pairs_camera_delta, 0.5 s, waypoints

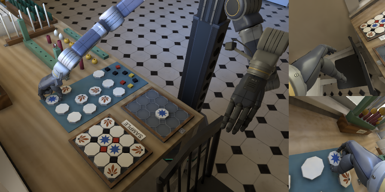R -415 12 1011, -4 72 69, -100 -1 -5, 34, tips 15 13 124, 15 81 125, 6 43 72, -10 40 64, -21 39 58. L 270 57 692, -4 72 69, 56 -56 61, 96, tips 15 12 123, 21 -106 124, 4 -106 125, -13 -107 122, -28 -104 102. Base. Camera 741, 4 -72 -69

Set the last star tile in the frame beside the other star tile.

R: position x=+27 y=-21 z=-23 rotation rx=+0.2 ry=-1.7 rz=-1.7 grip=-16 thumb thumb_x=+1 thumb_y=+12 thumb_z=-1 index index_x=+1 index_y=-12 index_z=-1 middle middle_x=+0 middle_y=+0 middle_z=-6 ring ring_x=+0 ring_y=+0 ring_z=-6 little little_x=+1 little_y=+1 little_z=-4 | L: position x=+0 y=+0 z=+0 | base forward=+0 left=+0 turn_left=+0.0
